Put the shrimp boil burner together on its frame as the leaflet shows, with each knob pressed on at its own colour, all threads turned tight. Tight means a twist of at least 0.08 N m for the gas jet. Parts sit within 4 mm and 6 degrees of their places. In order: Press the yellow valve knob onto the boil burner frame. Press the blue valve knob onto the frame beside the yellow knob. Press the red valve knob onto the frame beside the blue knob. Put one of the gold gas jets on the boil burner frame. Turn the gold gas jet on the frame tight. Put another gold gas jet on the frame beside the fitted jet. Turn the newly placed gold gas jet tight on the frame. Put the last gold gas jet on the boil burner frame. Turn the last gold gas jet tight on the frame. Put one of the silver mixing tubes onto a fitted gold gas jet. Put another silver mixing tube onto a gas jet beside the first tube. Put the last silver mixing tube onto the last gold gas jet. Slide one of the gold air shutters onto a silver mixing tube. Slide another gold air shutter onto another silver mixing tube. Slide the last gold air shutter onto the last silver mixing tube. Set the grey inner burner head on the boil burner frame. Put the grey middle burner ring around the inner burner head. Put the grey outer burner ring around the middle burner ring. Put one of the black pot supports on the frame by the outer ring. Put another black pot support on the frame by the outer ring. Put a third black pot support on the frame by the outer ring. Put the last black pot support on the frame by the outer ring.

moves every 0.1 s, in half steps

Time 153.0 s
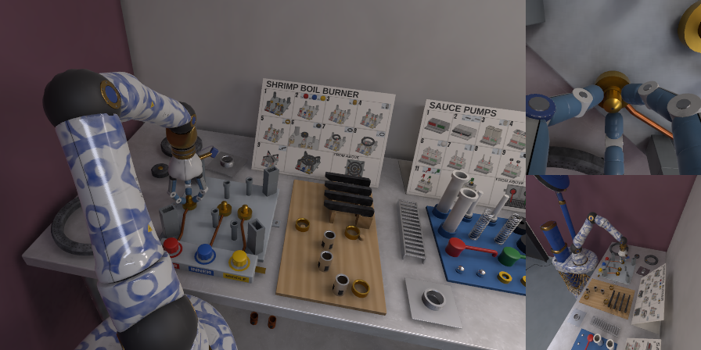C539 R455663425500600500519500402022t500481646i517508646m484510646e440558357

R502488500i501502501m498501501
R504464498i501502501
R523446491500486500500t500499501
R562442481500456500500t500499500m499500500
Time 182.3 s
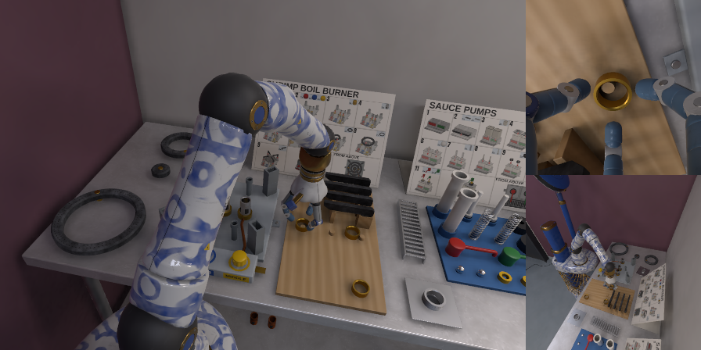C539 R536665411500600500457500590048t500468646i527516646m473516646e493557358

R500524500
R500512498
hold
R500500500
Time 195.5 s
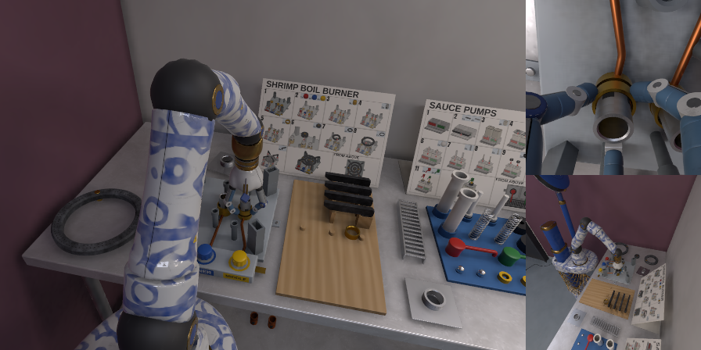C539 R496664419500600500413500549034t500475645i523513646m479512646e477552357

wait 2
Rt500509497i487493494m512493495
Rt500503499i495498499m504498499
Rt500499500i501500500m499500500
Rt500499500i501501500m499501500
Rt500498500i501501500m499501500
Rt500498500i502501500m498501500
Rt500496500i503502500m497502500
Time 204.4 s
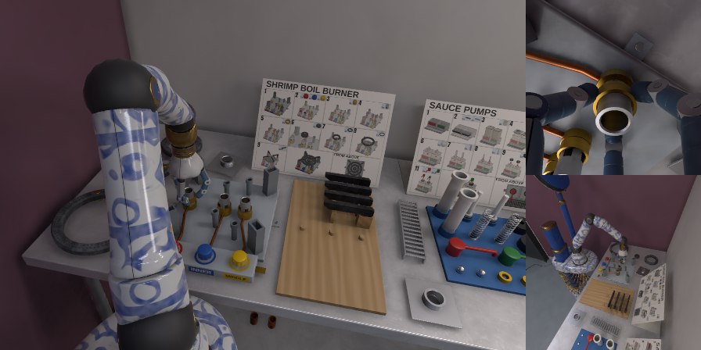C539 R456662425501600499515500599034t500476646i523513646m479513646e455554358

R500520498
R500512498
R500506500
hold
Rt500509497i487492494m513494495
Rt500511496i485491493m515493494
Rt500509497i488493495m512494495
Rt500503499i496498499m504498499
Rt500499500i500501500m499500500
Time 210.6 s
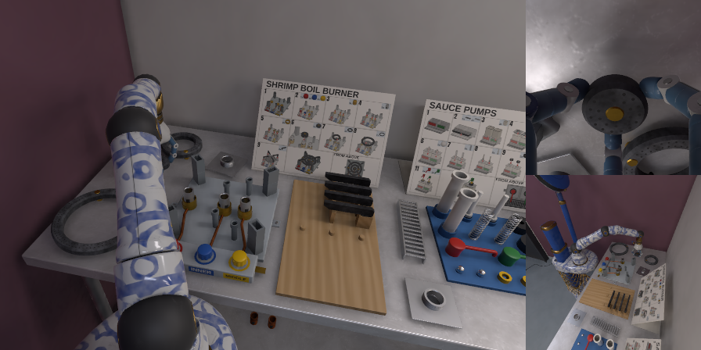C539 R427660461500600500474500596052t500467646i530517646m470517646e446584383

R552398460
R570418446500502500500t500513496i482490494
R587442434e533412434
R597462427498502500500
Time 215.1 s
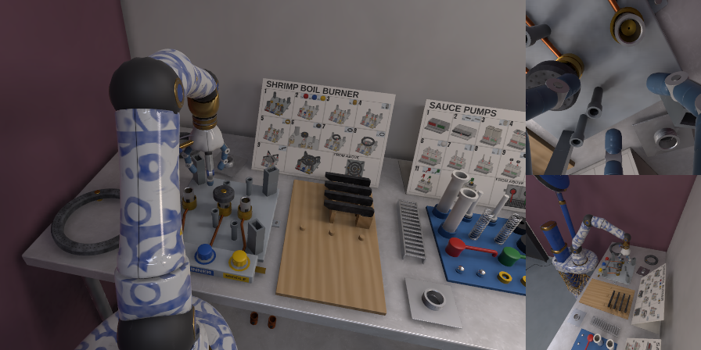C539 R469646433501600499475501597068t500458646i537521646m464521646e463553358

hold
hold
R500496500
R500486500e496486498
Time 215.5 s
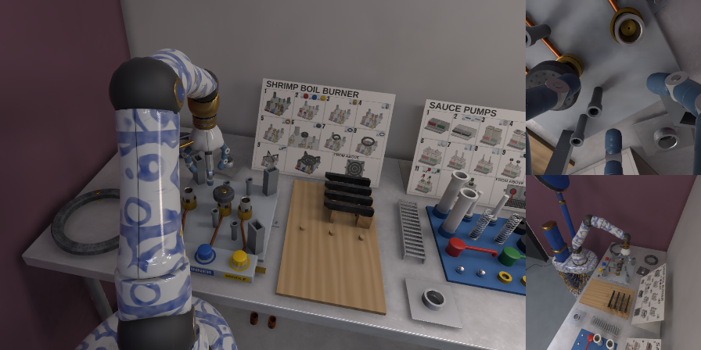C539 R469645433500600499475501597068t500458646i537521646m464521646e463553357

R500472500e496470500
R500458500e498458500
R502448500e500454496
R502446500e502454496
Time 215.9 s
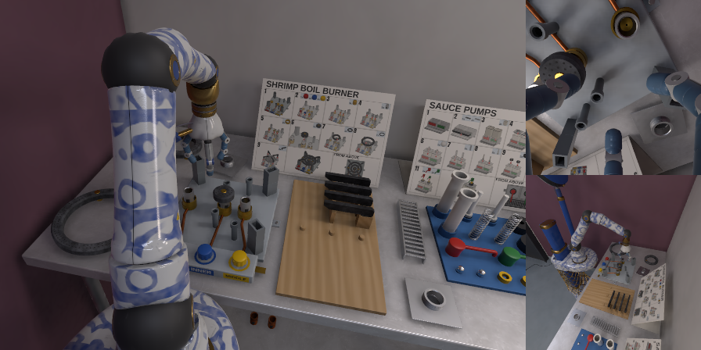C539 R469636433500600500475500597068t500458646i537521646m464521646e463545357

R500452500e500456498
R500458500e500458500
R500458500e500458500
R500458500e500458500
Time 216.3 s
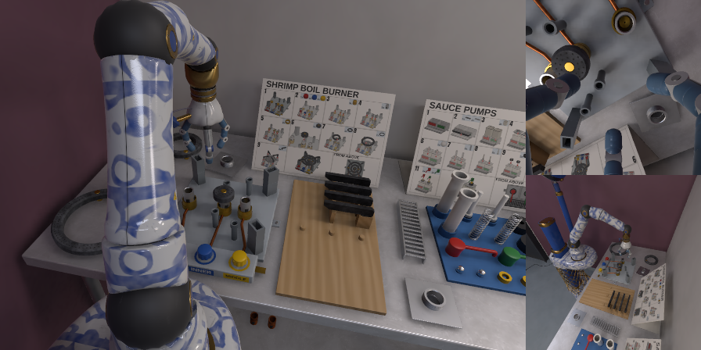C539 R469626433500600500475501597068t500458646i537521646m464521646e463536357

R500458500e500458500
R500458500e500458498
R500460500e500458500
R500462500e500458500
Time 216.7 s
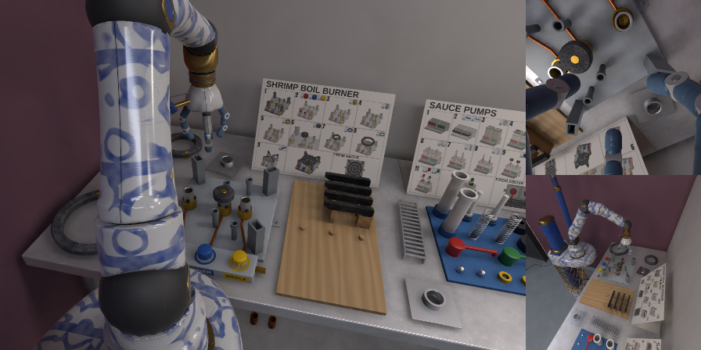C539 R469618433500600500475500597068t500458646i537521646m464521646e463527357

R500472500e498460504
R500484500
hold
hold
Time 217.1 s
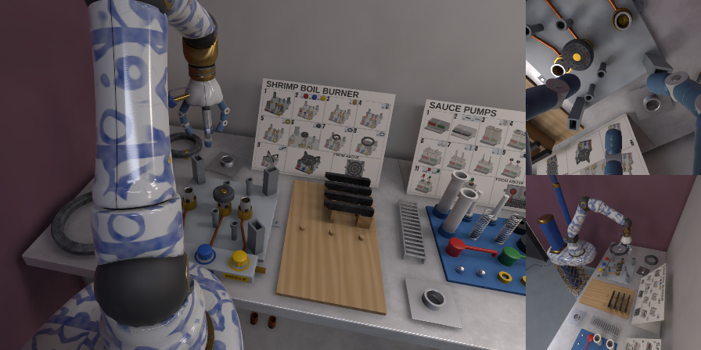C539 R469615433500600499475501597068t500458646i537521646m464521646e463522358

hold
hold
hold
B504502500
B513508500
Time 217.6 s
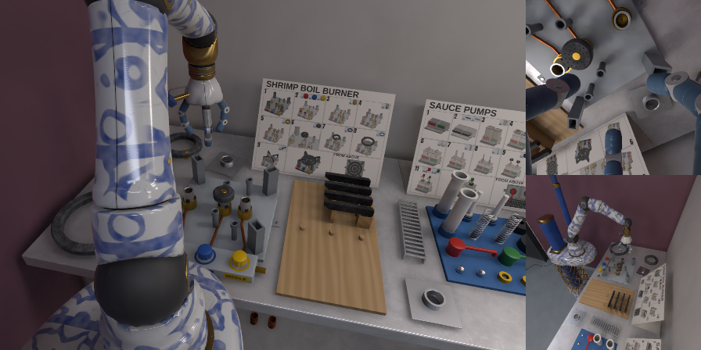C539 R469614434500600500475500597068t500458646i537521646m464521646e463522358

B523514500
R498502504 B528517499
B529518499
B524515499
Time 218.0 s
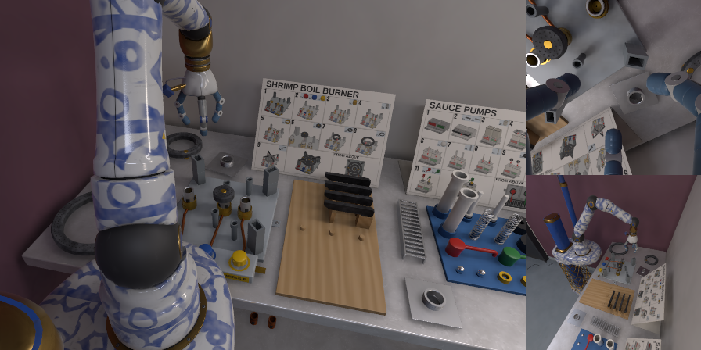C539 R464615447500600500475501597068t500458646i537521646m464521646e458522370

B515509500
hold
hold
hold
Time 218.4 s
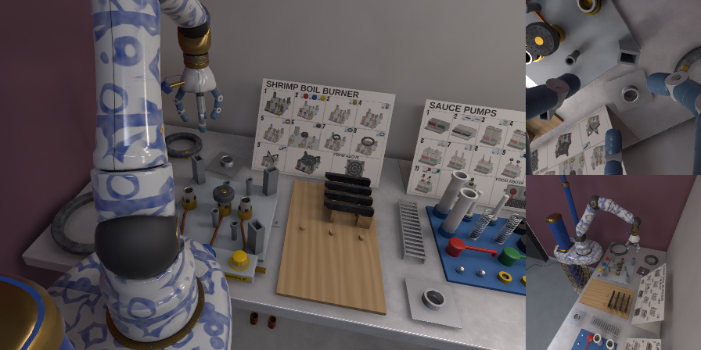C539 R463614449500600500475500597068t500458646i537521646m464521646e457522374

hold
hold
hold
R482500518500498500500t500504500i496498500m504498500
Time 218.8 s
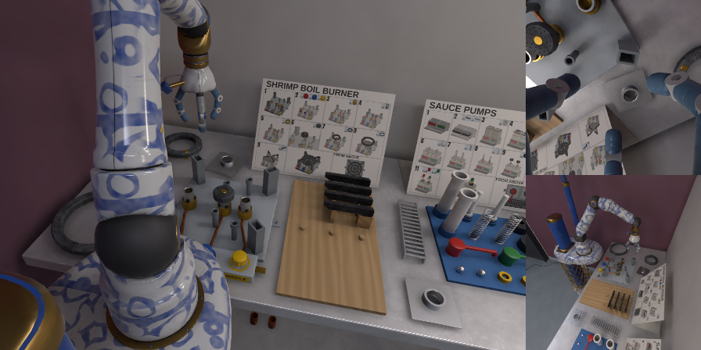C539 R463614450500600500475501597068t500458646i537521646m464521646e456522374

R462502538500496500500
R440508561500492500500t500504500i496498500m504498500
R424516577500488500500t500504500i496498500m504498500
R417528586502486500500i495497499m505497499
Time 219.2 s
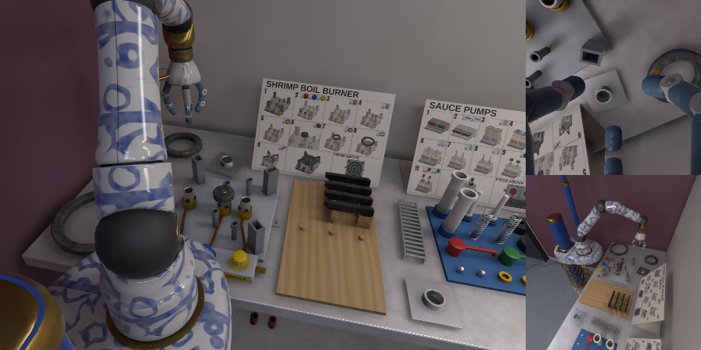C539 R451616461501600499470501595059t500463646i533519646m468519646e452530384

R417540586502484502500t500501500i499499500m501499500
R422556579502484502500t500503499i496498499m504497499
R430574572502484502500t500509498i489494497m511493497
R440590561502484502500t500501500i498499500m502499500
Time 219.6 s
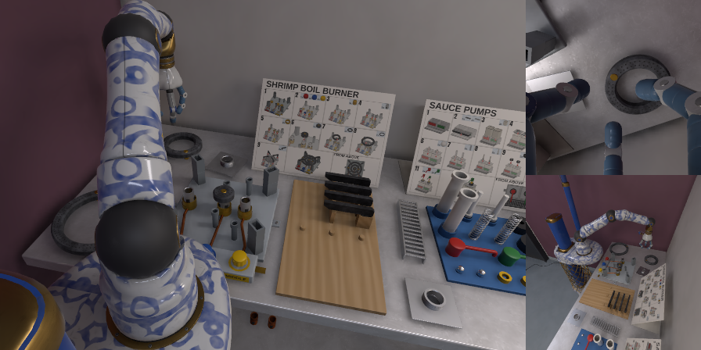C539 R433630479500600498458501591042t500469645i525514645m476514645e446550399

R453604550504486502500t500498501i503502501m496502501
R468612534504490502500m493504502
R478612523
R489592513
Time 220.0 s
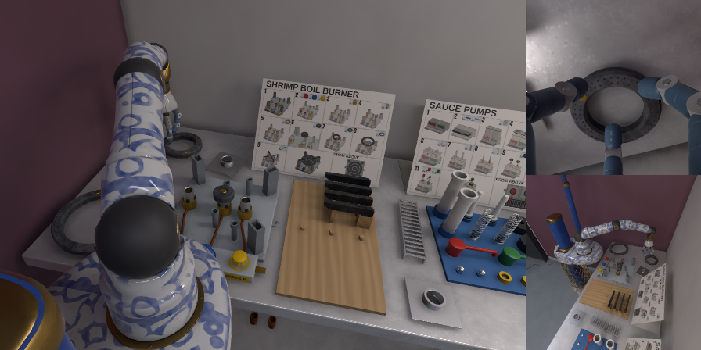C539 R427653486500600499453501588053t500466646i530517646m470517646e443572408

R497564506
R500532502
hold
hold
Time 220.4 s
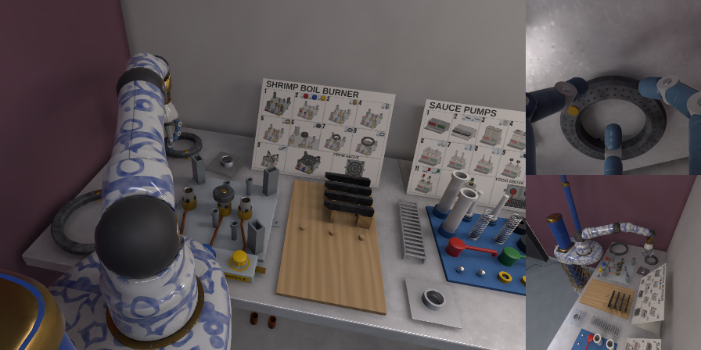C539 R427659486500600500453500588053t500466646i530517646m470517646e443577409

hold
R498526498
R497554494
R498558496500498500500
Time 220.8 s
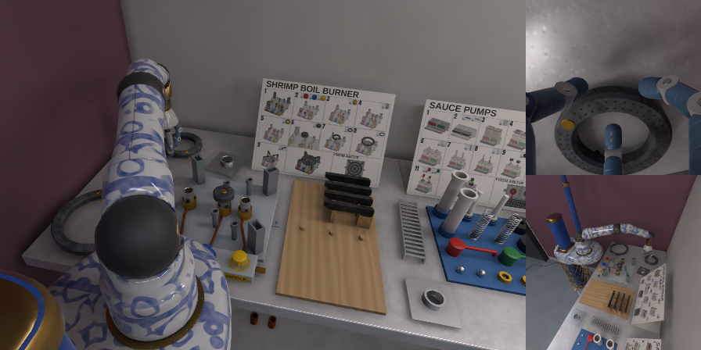C539 R426666485500600500453500588053t500466646i530517646m470517646e443579409

R500544498
R500522500
hold
hold
hold
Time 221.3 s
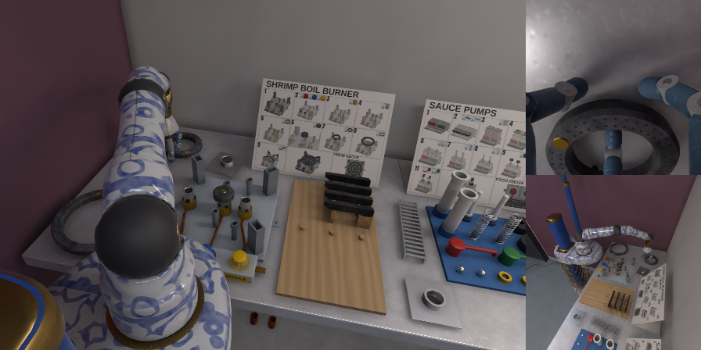C539 R426671486500600500452500588053t500466646i530517646m470517646e442583409

R492500487
R483500472
R478498464
R478498462
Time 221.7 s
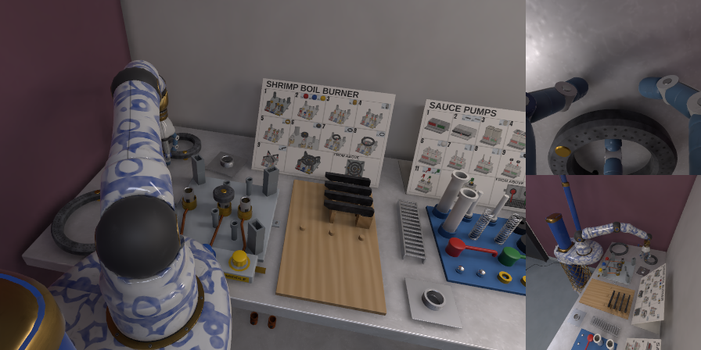C539 R424671481500600500452499588056t500466646i530517646m466519647e440576408

R478500462m504498499
R478500462m505497499
R478500462m506497499
R480496464
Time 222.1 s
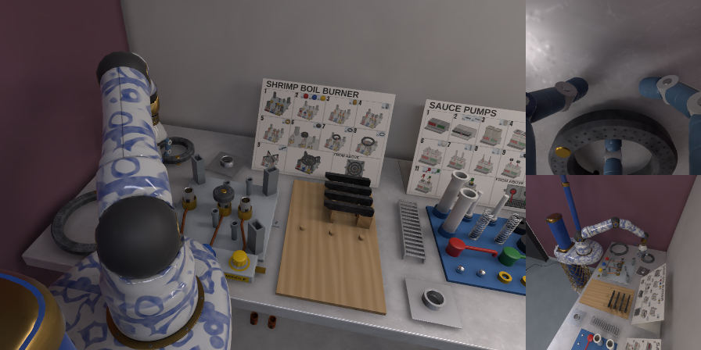C539 R419671473500600501452499588056t500466646i530517646m467519647e437567404

R488486479m506497499
R497472494m505497499
R502464502
R502466502m503498500
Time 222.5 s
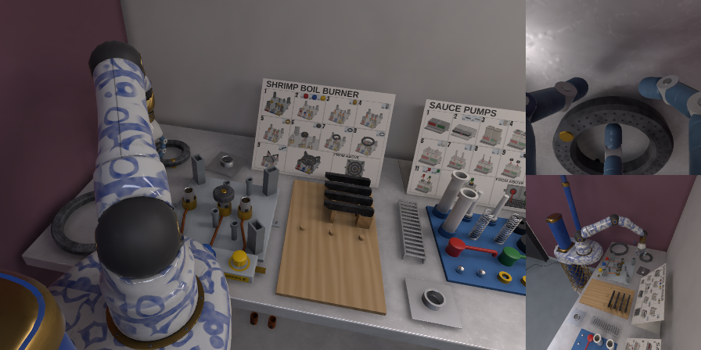C539 R417666471500600500452500588051t500466646i530517646m472516646e436562402

R500478500m499500500
Rm497502501
hold
hold
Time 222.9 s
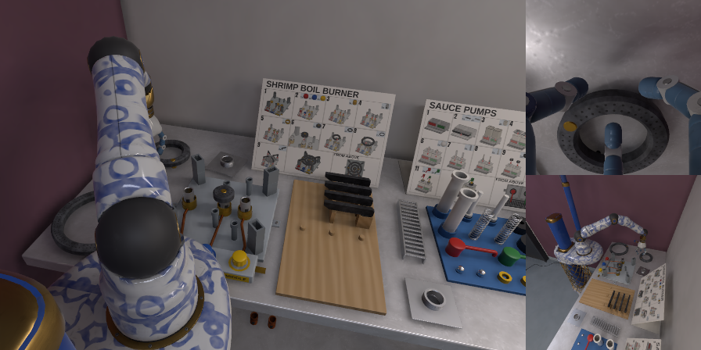C539 R417663471500600500452500588052t500466646i530517646m471517647e436561402

R507486511500514500500
R515474523500530500500
R520476532500548500500
R522486536500562500500
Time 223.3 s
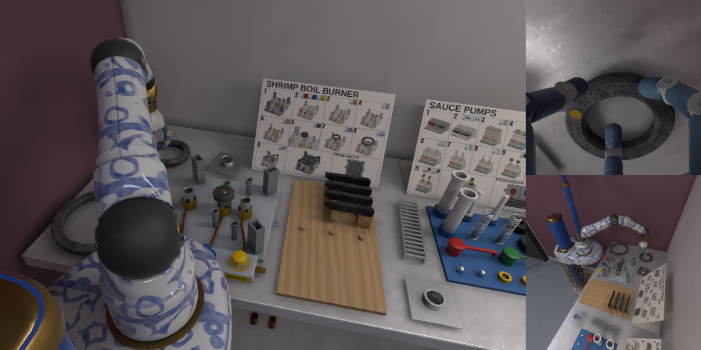C539 R420660475500600500471500596053t500466646i530517646m470517647e437563403

R523492540500568500500
R525496540500568500500
R524498536500558500500
R522498532502544500500
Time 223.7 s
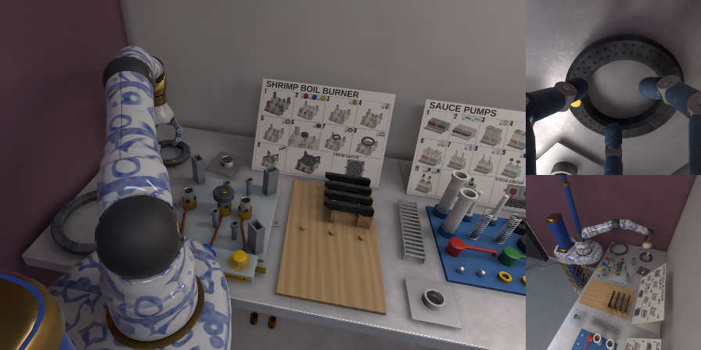C539 R425658483500600499519501598053t500466646i530517646m470517647e439572407

R512500521502524500500
hold
R500500500500502500500
hold
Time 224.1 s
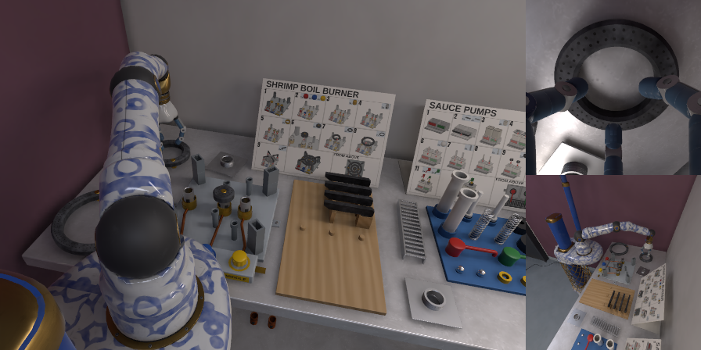C539 R426658485500600500529500596053t500466646i530517646m470517647e440576408

hold
Rt500499501m499500500
Rt500488503i510506503m489506502
Rt500463501i529517502m468519501
Rt500446493i547527494m453527493
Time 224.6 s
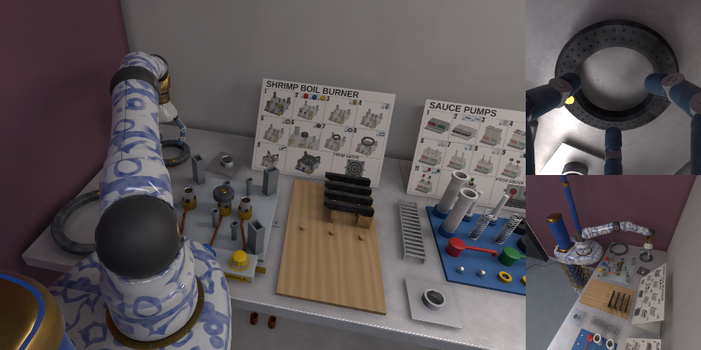C539 R426658485500600500530500596079t500451649i540523649m459524649e440576408

Rt500443480i553531481m447530481
Rt500461480i539522480m463521480
Rt500479486i522513485m479512485
hold
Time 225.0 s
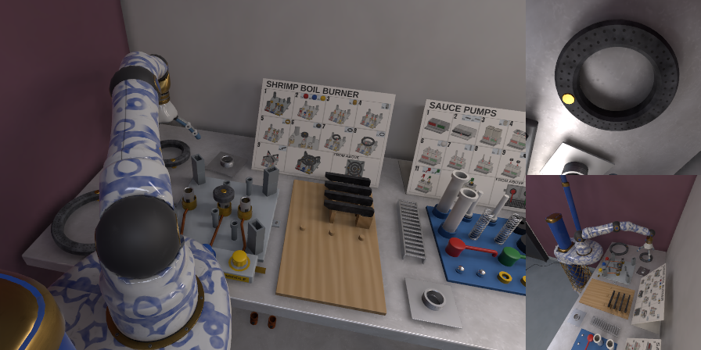C539 R426658485500600500530500596142t500398634i593553631m408553631e440576408

Ri503502497
hold
R502502502t500503501i497498502m503498502
R502516504500498500500t500509507i492495506m509495506
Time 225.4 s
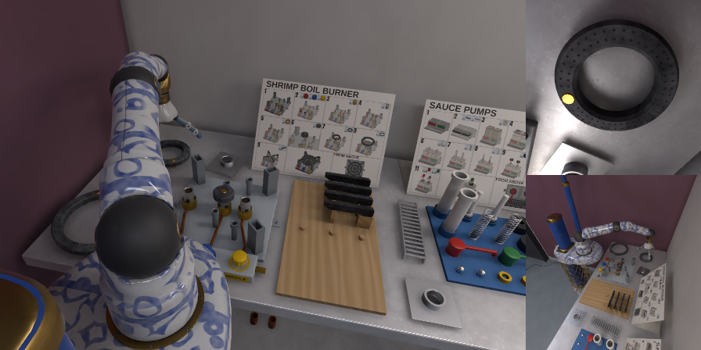C539 R426659486500600500530500596142t500391628i595555629m406554630e440576408

R503532506t500512509i489493508m511494508
R503544506502496500500t500511509i490494507m505497503
R500548504t500505504i497498502m504498503
R500540500t500500501i499500500m501500500
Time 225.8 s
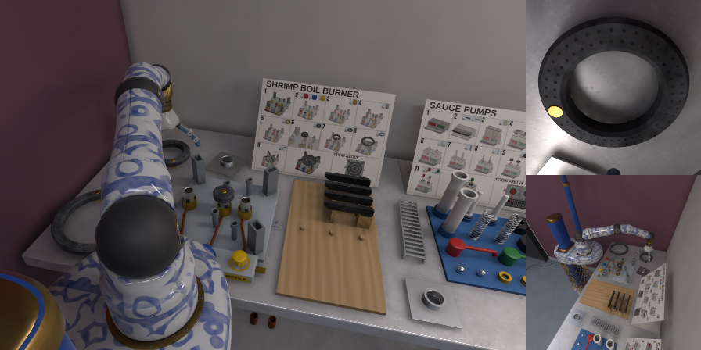C539 R427667486500600500527500596142t500404638i584548637m415549636e441583409

R500526502t500503501i492496504m508495505
R500512500t500502501i498499501m501499501
Rt500505502i496498502m504498502
Rt500509504i491494505m510494505
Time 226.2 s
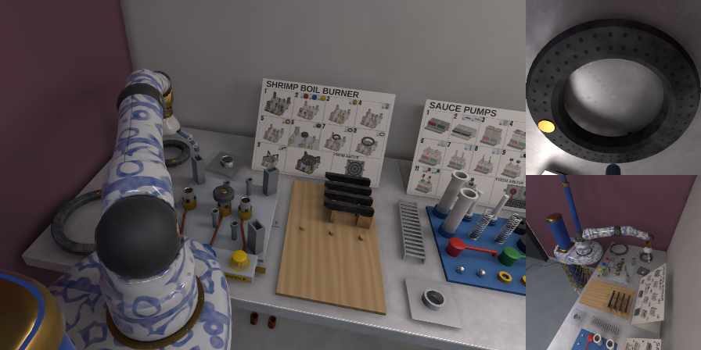C539 R427671487500600500527500596142t500406639i580547639m419547639e441586409

Rt500515506i482489508m519489508
Rt500497499i504502498m496502499
Rt500497500i505503499m495503499
Rt500501503i503502501m497502501
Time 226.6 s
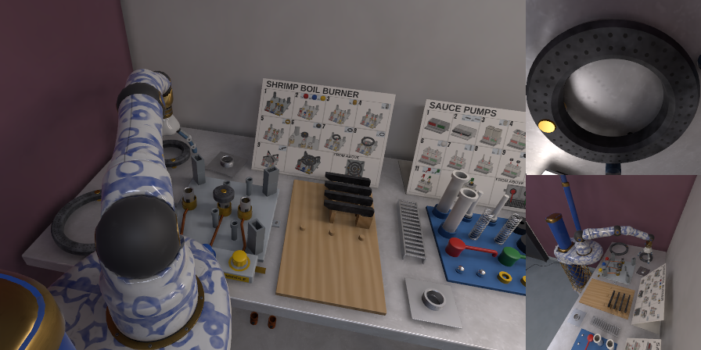C539 R427671487500600500527500596142t500410641i576544642m424544642e441586409

Rt500510506i495497505m507496505
R500500500t500514504i492496505m509495504
Rt500511502i491495503m509495503
Rt500506500i491495501m506497501
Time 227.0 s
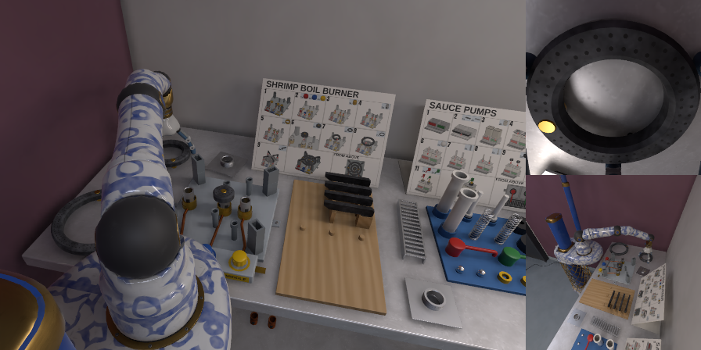C539 R427671487500600500527500596142t500423646i570540646m432539647e441586409

Rt500490497i497498500m504497500
Rt500502502i485491505m517490504
Rt500518505i465480506m535480504
Rt500535506i449471501m550472499
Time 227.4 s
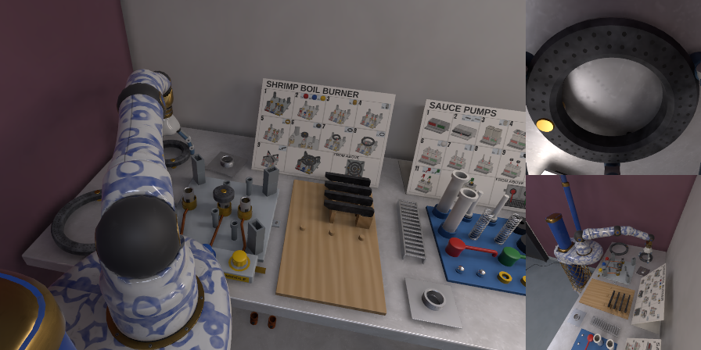C539 R427671487500600500527500596137t500420647i567537647m435536647e441586409

hold
R500498498m549474498
R500482498
R502462498
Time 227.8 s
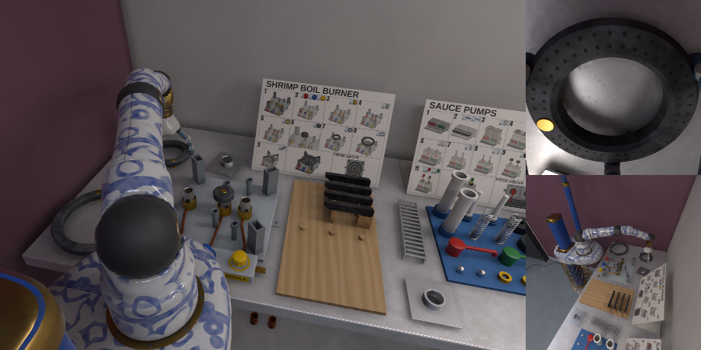C539 R427670487500600500527500596136t500422647i566537647m436535647e441584409

R505434493500498500500
R513410487500494500500
R523404471500486500500e497396474
R535408456498480500500e502388464
